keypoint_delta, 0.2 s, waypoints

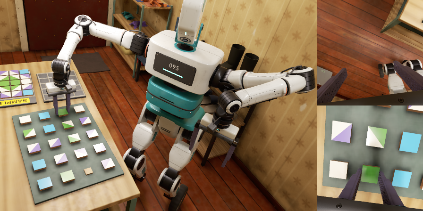R -328 936 1081, 0 100 0, -86 0 -51, 45. L 325 755 728, 0 100 0, -87 0 49, 128. Base. Camera 971, 11 60 79, 98 -17 0

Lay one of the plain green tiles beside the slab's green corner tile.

R498491503492500496509500506 B500500500
